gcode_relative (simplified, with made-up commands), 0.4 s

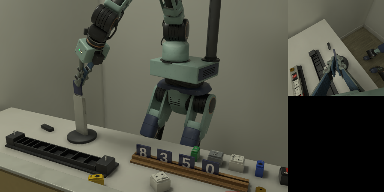R 546 -81 241, -3 -57 -82, -100 6 -1, 5. Base. Camera 1156 740 515, -73 -61 -32, -64 77 0

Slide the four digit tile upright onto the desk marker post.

G91 G1 X0.2 Y2.9 Z-21.5 A0.0 B0.0 C0.0 S0.0
